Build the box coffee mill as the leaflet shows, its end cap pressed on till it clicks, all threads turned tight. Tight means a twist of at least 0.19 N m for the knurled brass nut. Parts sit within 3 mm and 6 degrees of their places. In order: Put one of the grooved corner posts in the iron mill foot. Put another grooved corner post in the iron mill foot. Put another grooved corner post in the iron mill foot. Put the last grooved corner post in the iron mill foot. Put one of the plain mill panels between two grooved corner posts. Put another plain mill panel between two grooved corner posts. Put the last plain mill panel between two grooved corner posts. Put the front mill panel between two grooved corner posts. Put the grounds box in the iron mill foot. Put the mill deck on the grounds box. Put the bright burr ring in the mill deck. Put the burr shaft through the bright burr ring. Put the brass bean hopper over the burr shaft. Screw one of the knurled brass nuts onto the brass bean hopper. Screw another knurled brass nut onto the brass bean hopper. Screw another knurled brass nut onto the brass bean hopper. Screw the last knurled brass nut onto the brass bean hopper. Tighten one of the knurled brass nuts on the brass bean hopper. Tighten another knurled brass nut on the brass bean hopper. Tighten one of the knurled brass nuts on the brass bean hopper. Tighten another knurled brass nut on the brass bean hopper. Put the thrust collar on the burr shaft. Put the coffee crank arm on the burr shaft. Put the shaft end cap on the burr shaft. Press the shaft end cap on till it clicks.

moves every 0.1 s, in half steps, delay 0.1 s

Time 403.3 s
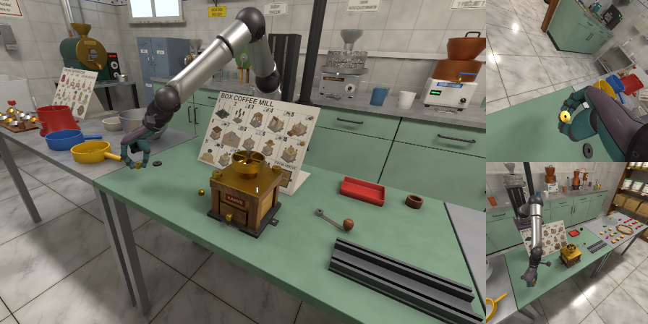C527 R423585410500600500401500489018t516531624i524564625m507564625r490541559l480539554e510479458

R619446423500472500500
R617444422501470498500
R619446423501468498500
R617444422498468499500
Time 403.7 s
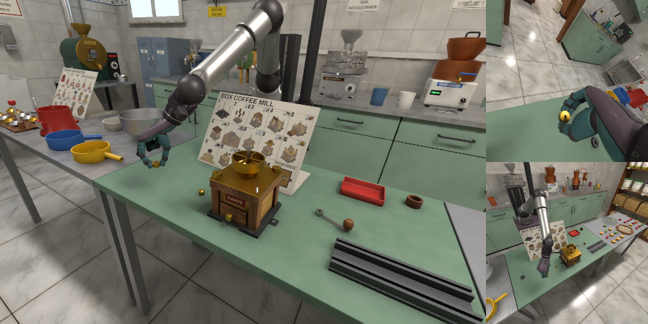C527 R444575396500600500404500472018t516531624i524564625m507564625r490541559l480539554e521473461

R617442424498466499500
R617442424498466499500
R618442426500464500500
R621444430500464500500
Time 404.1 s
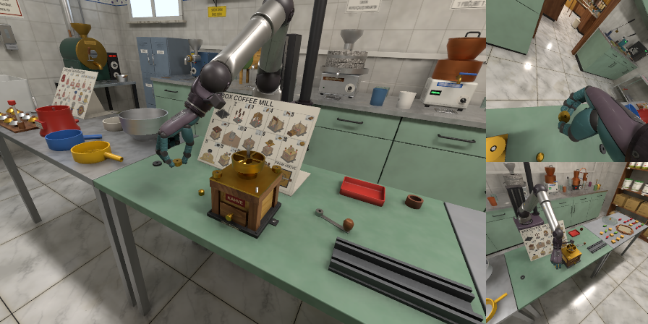C527 R465566382500600499412499453018t516531624i524564625m507564625r490541559l480539554e528469464

R624444433498464499500
R627446438498464499500
R631452443498462499500
R633466450500460500500
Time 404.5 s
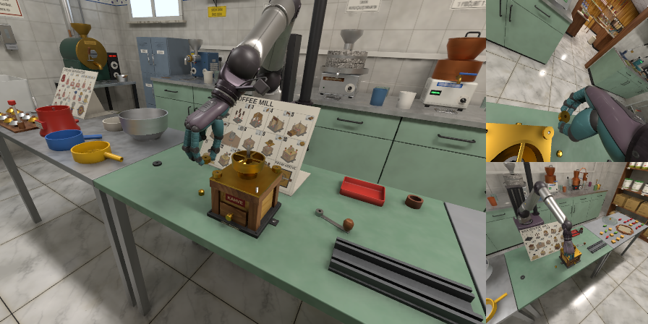C527 R487556370500600499424499435018t516531624i524564625m507564625r490541559l480539554e533467467

R632494462500460500500
R620522473499464497500
R584546487499472497500
R544556495499482497500
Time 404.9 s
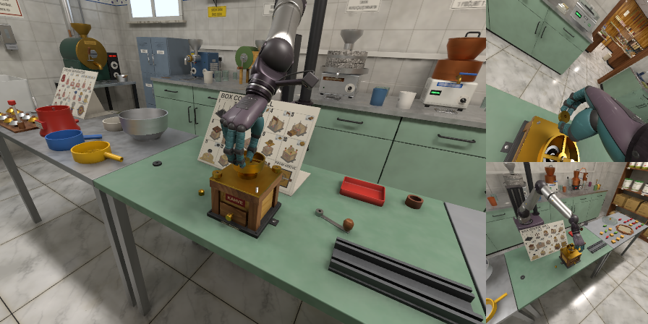C527 R509556363500600499441499419018t516531624i524564625m507564625r490541559l480539554e537467466

R515542500
hold
hold
hold
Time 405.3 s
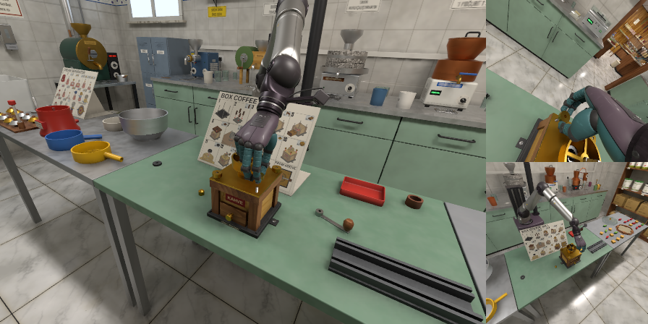C527 R513563362501600499446499416018t516531624i524564625m507564625r490541559l480539554e537469465

hold
hold
hold
R497496503
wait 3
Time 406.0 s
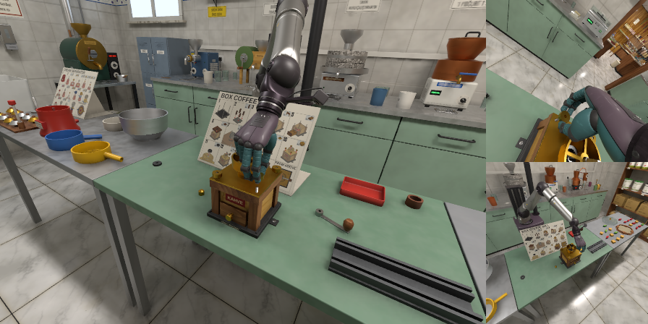C527 R513563362501600499446499416018t516531624i524564625m507564625r490541559l480539554e537469465

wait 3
R499514504499500502500
R499526502
R499532502
R500524500
hold
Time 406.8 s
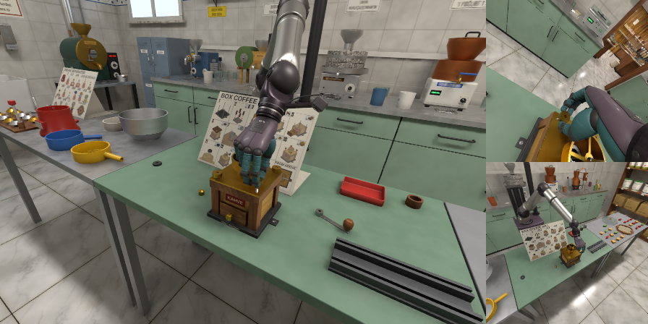C527 R513567362500600499446499416018t516531624i524564625m507564625r490541559l480539554e538471463

hold
hold
R499498504
hold
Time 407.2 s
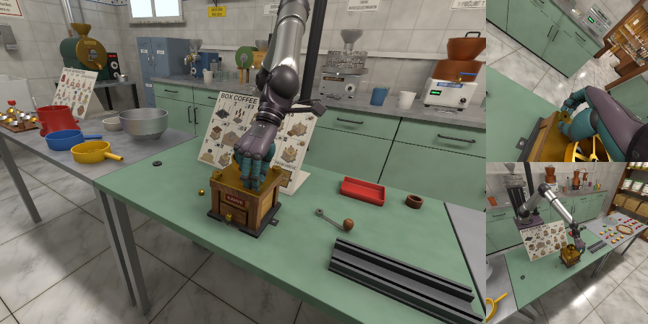C527 R513568362500600498446499416018t516531624i524564625m507564625r490541559l480539554e538471463

hold
R499504502
R499510502500504500500
R499510504500528500500
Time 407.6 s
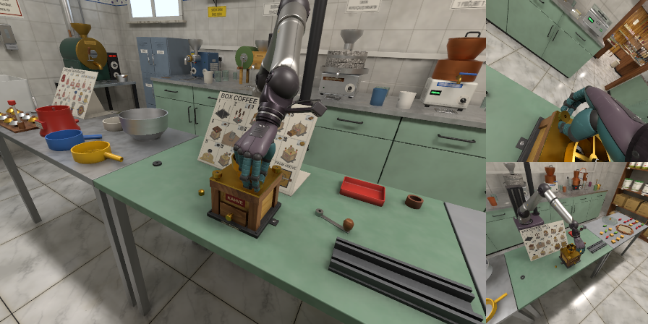C527 R513569362500600498445499416018t516531624i524564625m507564625r490541559l480539554e539472462

R499504504498556499500e562534484
R499500504499578502500
R499500504499580502500
R499498504499558502500
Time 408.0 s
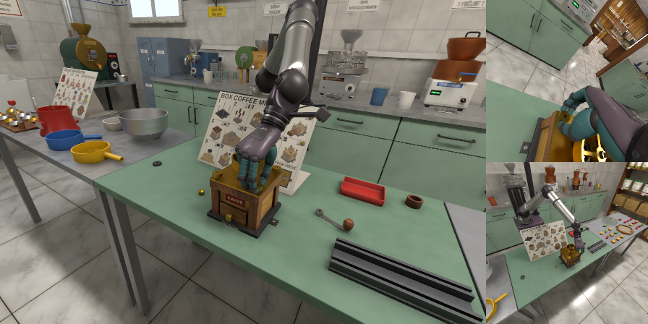C527 R513570362500600498421499438018t516531624i524564625m507563625r490541559l480539554e550479459

hold
hold
hold
hold
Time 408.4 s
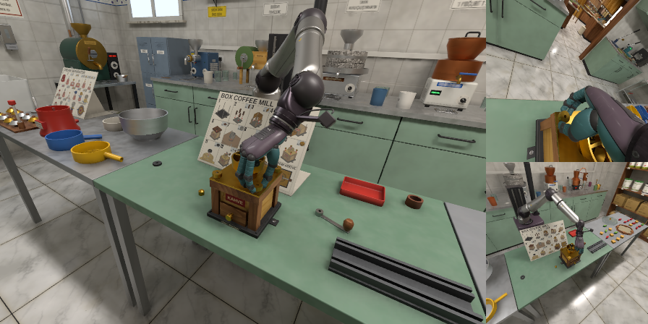C527 R513570362499600498411498454018t516531624i524564625m507563625r490541559l480539554e552481458

R488504498503500499500t500504499i500498499m500498499
R478506491505500497500t500499500i500499500m500499500
R470504476t500498500i500503500m500503500
R465500464t500499500i500506501m500506501
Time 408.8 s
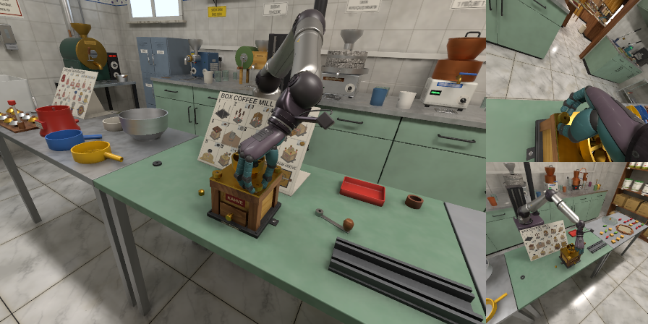C527 R511570360500600500411500454026t515522625i524564625m507563625r490541559l480539554e549483456

R465498466t501501499i500507500m500508500r500500502l500500501
R462498480i500505500m500506500r500500503l500500503
R461498498t501513498r500500504
R464498514t497516497r500500504l500500502
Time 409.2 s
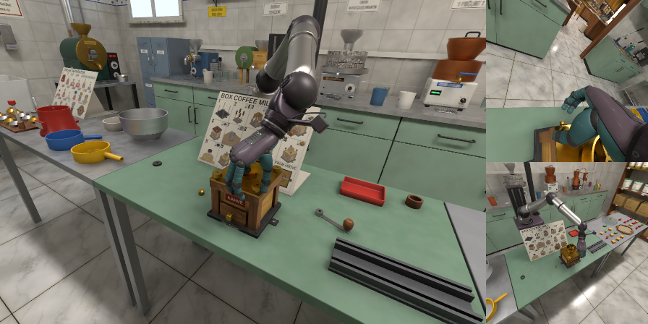C527 R507570355500600500411500454043t522513625i524571625m507571625r490541561l479538556e545487453

R471498526t492516497l500500502
R482498536t491511498i499500500
R501500536t490503499r499500502
R516498530t497497501l500500501
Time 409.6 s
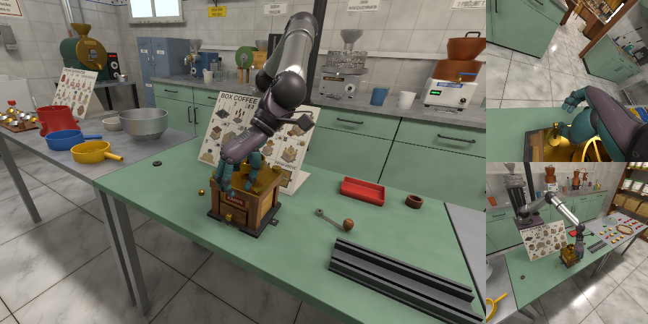C527 R503570360500600500411500455027t515529622i524571625m507571625r490541564l479538558e545483455

R523498520t499494502
R528498511t501493502l500501501
R530498499t502495501
R529498488t503496501
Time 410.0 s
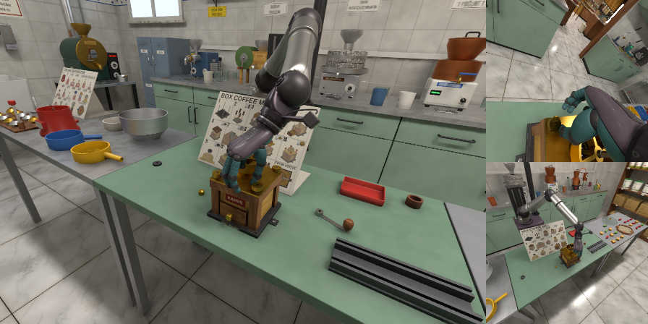C527 R507570363500600500411500454032t512524624i523571625m507571625r490541565l479539559e548482457

R521498479
R511498472t506498501
R496498472t507501500
R483498474t508505500
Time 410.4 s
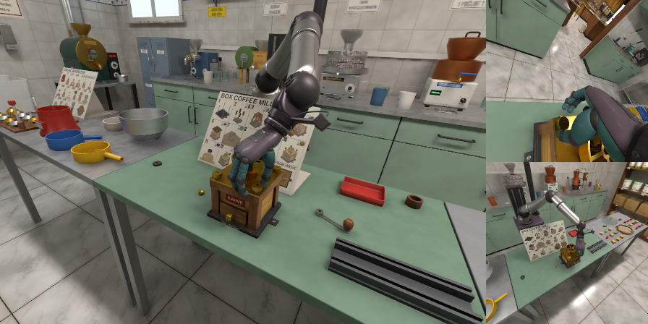C527 R510570358500600500411500454041t513515625i523571625m507571625r490541566l479539559e548485455

R472498483t506508499
R465498491t503511499
R463498503t500512498
R466498514t496512498
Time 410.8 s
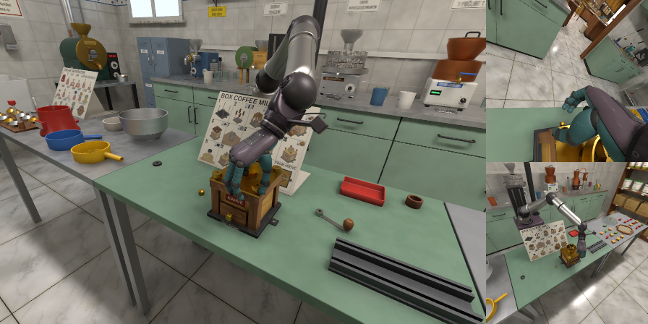C527 R506570355500600500411500454036t523521624i523571625m507571625r490541566l479539559e545487453

R476498528t494508499
R485498535t492504500
R502498534t492499500
R514498530t494496501
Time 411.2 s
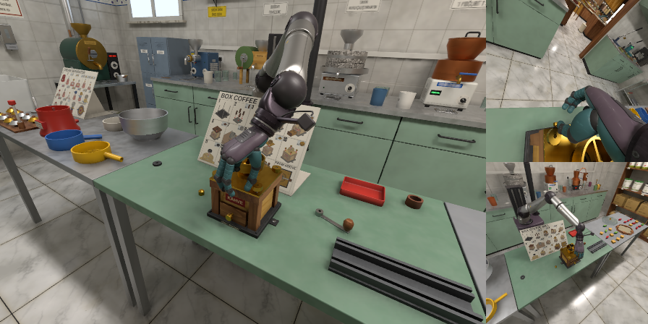C527 R503570360500600500411500454027t517530623i523571625m507571625r490541566l479539559e545483455

R523498520t495495501
R530498512t498495501
R530498499t501495501
R526498490t502496500
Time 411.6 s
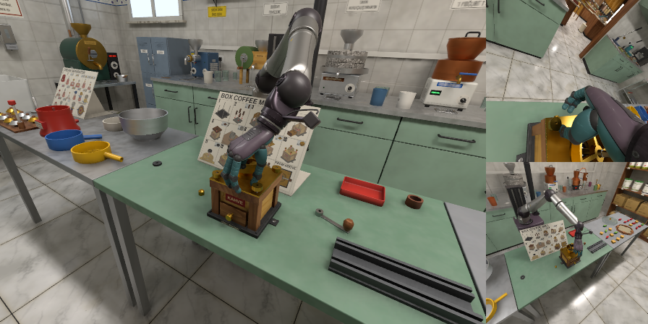C527 R507570362500600500411500454031t511525624i523571625m507571625r490541566l479539559e549482457

R519498479t504496500
R510498474t506497500
R496498472t508500501
R483498476t508504500
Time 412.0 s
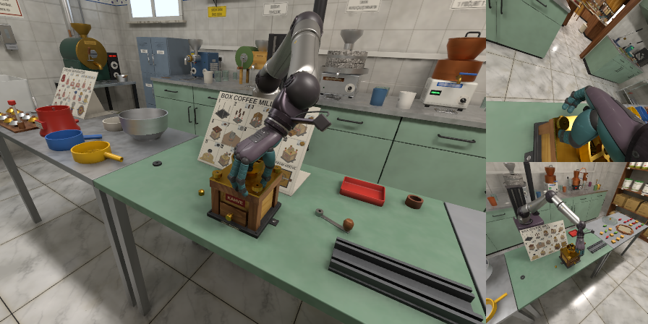C527 R510570359500600500411500454041t512515624i523571625m507571625r490541566l479539559e549485455

R470498482t507507500
R465496491t504510499
R463498503t501512499
R466498514t497513499
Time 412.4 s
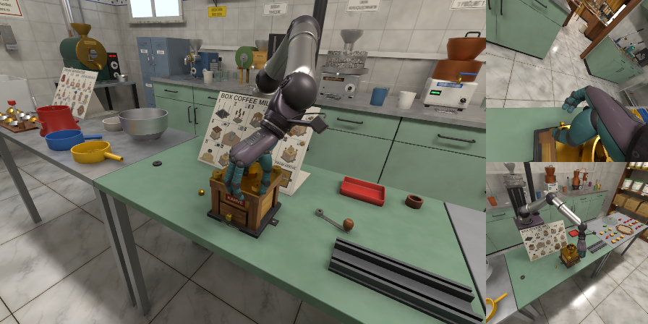C527 R506570355500600500411500454037t523519624i523571625m507571625r490541566l479539559e546487453

R474498528t494510499
R482498536
R499498537t490501500
R514498530t493497500
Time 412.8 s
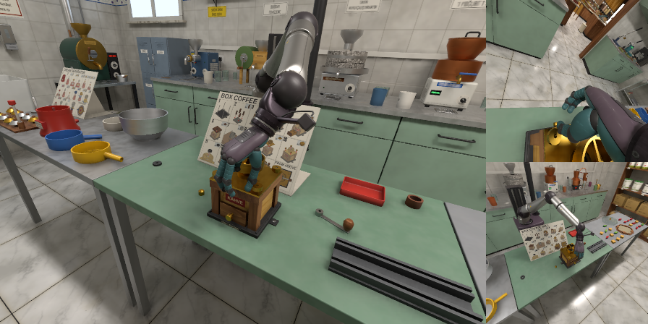C527 R503570360500600500411500454026t517530623i523571625m507571625r490541566l479539559e546483455

R523498520t495495501
R528498511t499494501
R527500500t501494501
R526498490t503495501
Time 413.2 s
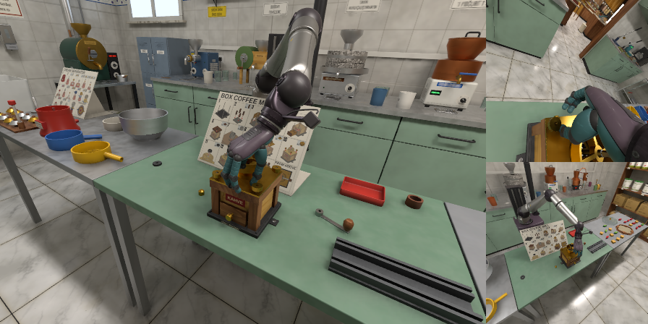C527 R507570362500600500411500454032t511525624i523571625m507571625r490541566l479539559e549482457

R518498489t504496500
R511498493t506497500
Rt507500500
Rt506502500
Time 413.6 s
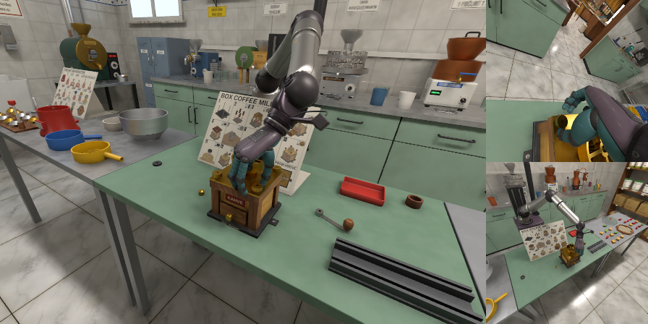C527 R510570361500600500411500454038t514518624i523571625m507571625r490541566l479539559e549483456

Rt504503500
R497498501t503504500
R499498491t502505500
R497500482t502506500
R491500476
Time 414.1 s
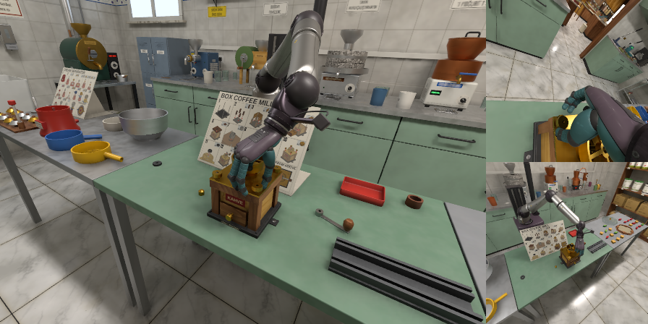C527 R510570359500600500411500454039t515517625i523571625m507571625r490541566l479539559e549484455

R482500477t502509499
R472498483t502511499
R464498493t500513498
R463498505t497513498
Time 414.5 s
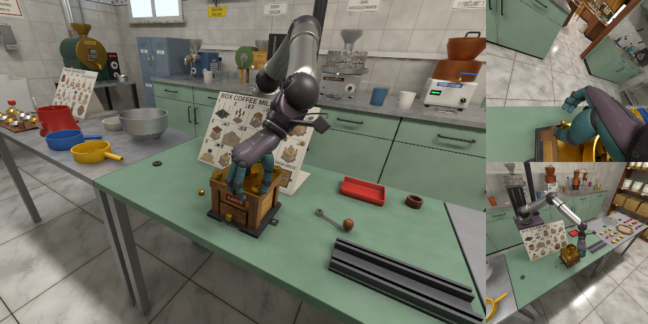C527 R507570355500600500411500454035t521522625i523571625m507571625r490541566l479539559e546487453

R467498517t494508498
R476498528t492504499
R490500532t495499500
R505498531t498495501
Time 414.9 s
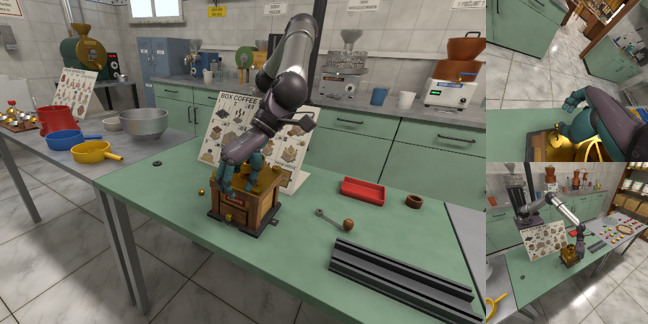C527 R503571359500600500411500454027t515529623i523571625m507571625r490541566l479539559e545484454

R514498528t500494501
R522498522t501494501
R530498512t501494501
R532500500
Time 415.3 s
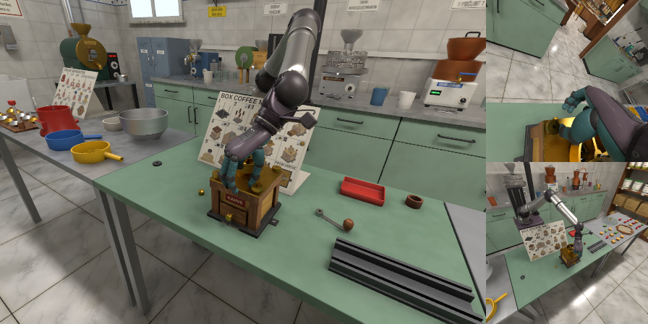C527 R506571363500600500411500454032t513524624i523571625m507571625r490541566l479539559e548482457

R529498488t502495501
R519498479t504497500
R510498474t506498500
R496498472t507501500
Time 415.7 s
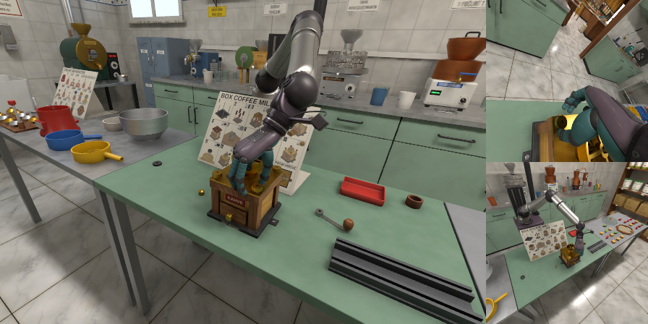C527 R510571360500600500411500454040t512516624i523571625m507571625r490541566l479539559e549484455

R483498476t506505500
R472498483t505508500
R465498491t502510499
R463498503t499512499
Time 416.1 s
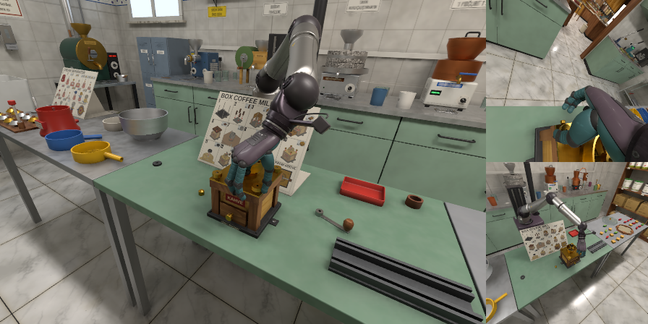C527 R508571356500600500411500454042t522515625i523571625m507571625r490541566l479539559e546487453

R466498514t496513499
R474498528t493509499
R482498536
R501498536t491500500
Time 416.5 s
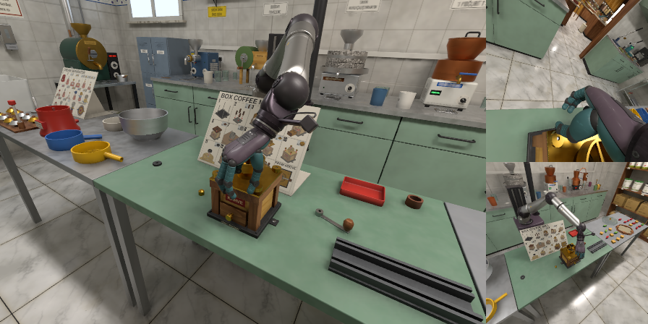C527 R503571359500600500411500454027t518529623i523571625m507571625r490541566l479539559e545484454

R514498530t494497500
R523498520t498495500
R529498509t501494500
R528498498t502495501
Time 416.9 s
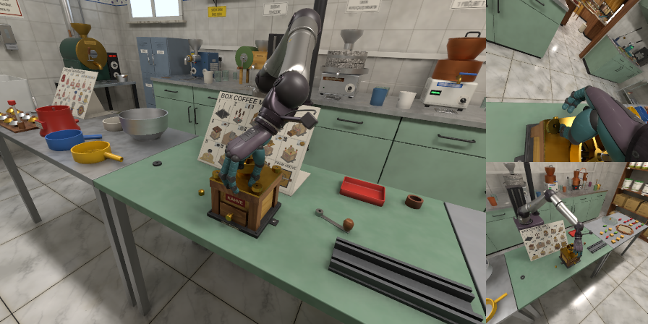C527 R506571363500600500411500454031t513526623i523571625m507571625r490541566l479539559e548482457

R529498488t503496501
R519498479t504497501
R510498474t506499501
R495498471t508501500
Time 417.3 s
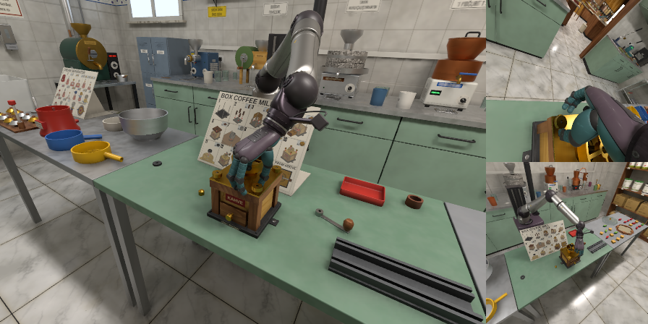C527 R510571360500600500411500454039t511517625i523571625m507571625r490541566l479539559e549484455

R483498476t508505500
R472498483t506508499
R465498491t503511499
R463498503t500512499
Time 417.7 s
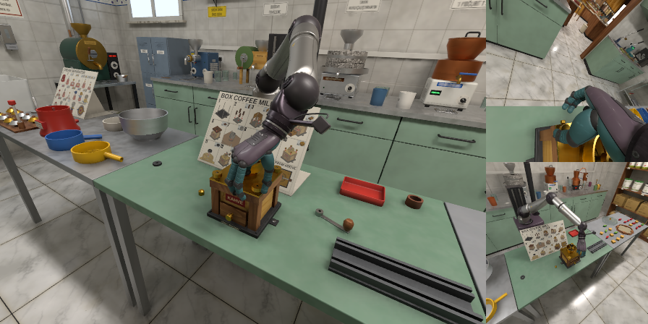C527 R508571356500600500411500454041t522516625i523571625m507571625r490541566l479539559e546487453

R466498514t496512499
R474498528t494508499
R485498535t492505499
R501498536t492500500
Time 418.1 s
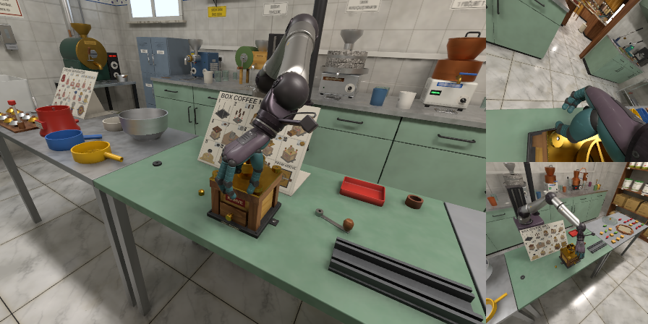C527 R503571359500600500411500454027t519530623i523571625m507571625r490541566l479539559e545484454

R514498530t494497500
R523498520t496495501
R528498511t499494501
R530498499t501495501
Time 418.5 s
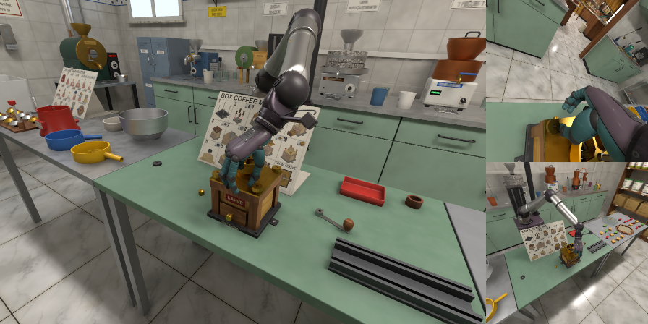C527 R506571362500600500411500454030t512526624i523571625m507571625r490541566l479539559e548482457

R526498490t503495500
R518498489t504496500
Rt506497500
Rt507500501
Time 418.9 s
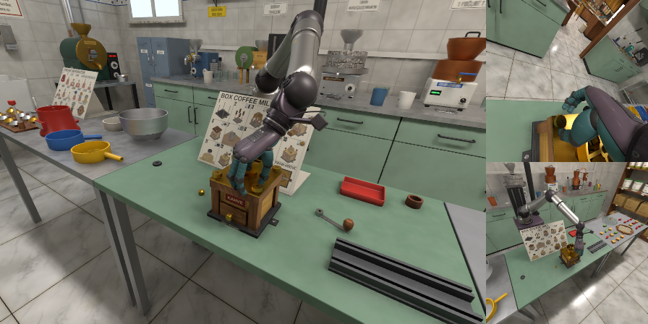C527 R510571361500600500411500454037t512519624i523571625m507571625r490541566l479539559e550483456

Rt506502500
Rt504503500
R498498499t503504500
R499498491t502505500
R497498482t502506500
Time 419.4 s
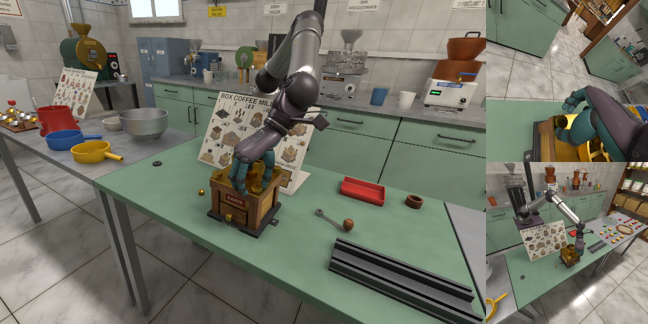C527 R510571361500600500411500454038t516518625i523571625m507571625r490541566l479539559e550483456

R491498476t502507500
R482498477t502509499
R472498483t501511499
R464498493t499513498
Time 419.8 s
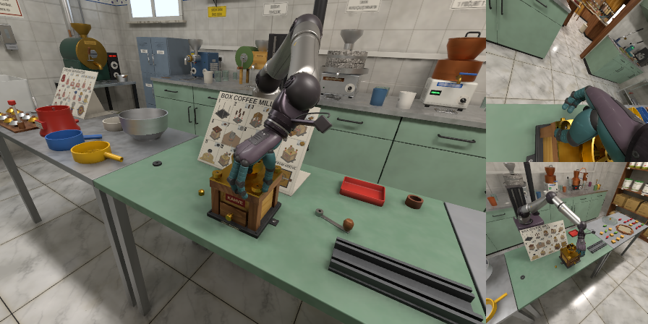C527 R509571356500600500411500454040t519516625i523571625m507571625r490541566l479539559e547487453

R463498505t497512498
R469498517t495508498
R476498528t492505499
R490498532t494500500
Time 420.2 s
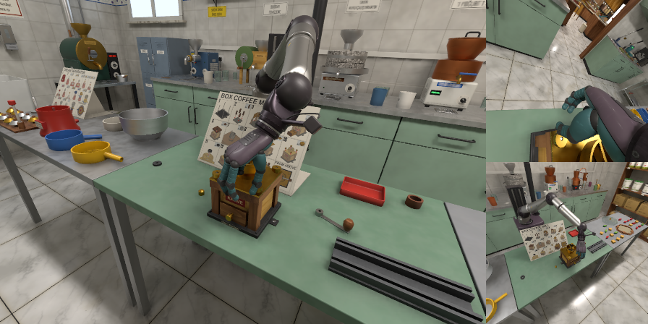C527 R503570357500600500411500454027t517529623i523571625m507571625r490541566l479539559e545485453

R505498531t498494501
R514498528t500493501
R522500522t501494501
R530498512t502495501
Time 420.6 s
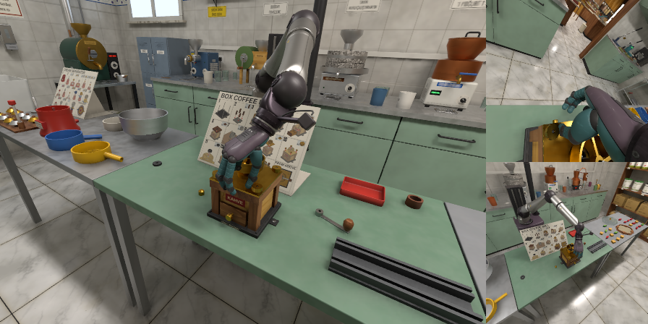C527 R504571362500600500411500454030t514526624i523571625m507571625r490541566l479539559e547482456

R530498499t502496501
R528498490
R521498488t504496500
Rt506498500
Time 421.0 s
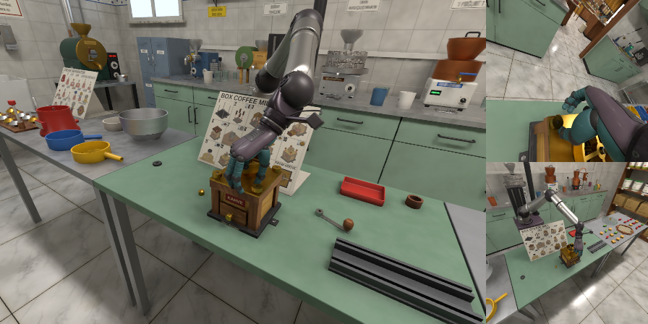C527 R509571362500600500411500454036t511521624i523571625m507571625r490541566l479539559e550483456

Rt507501500
hold
Rt503504500
R497498501
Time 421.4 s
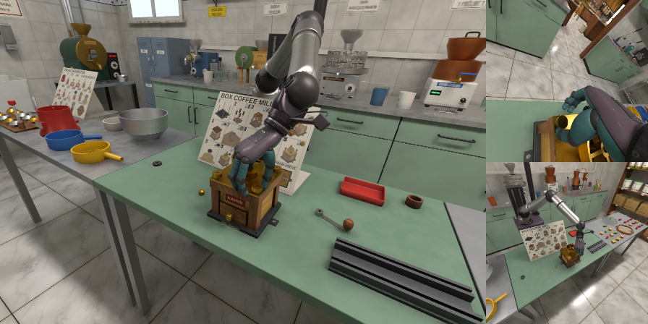C527 R510571361500600500411500454038t516518625i523571625m507571625r490541566l479539559e550483456

R498498493t502505500
R497498482t502506499
R491498476t502507499
R482498477t502509499
R472498483t501511499
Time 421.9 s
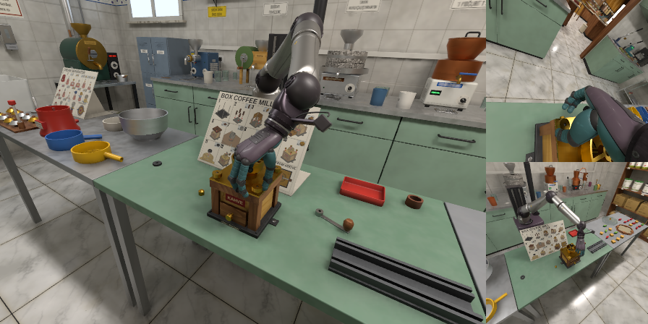C527 R510571358500600500411500454040t517516625i523571625m507571625r490541566l479539559e548486454

R464498493t499512498
R463498505t496512498
R465498516t494511498
R476498528t492506499
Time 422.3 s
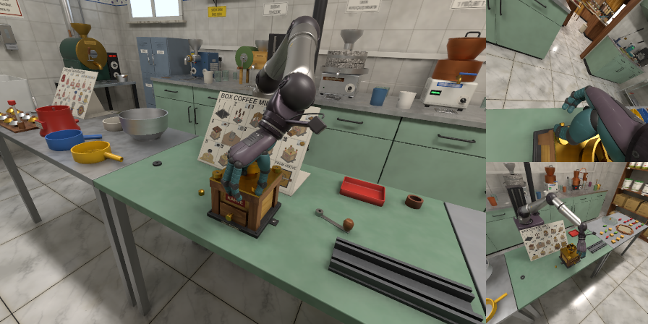C527 R505570356500600500411500454029t521527623i523571625m507571625r490541566l479539559e545486453

R490500532t495499500
R504498533t499494501
R514498530t500493501
R523498520t501494501
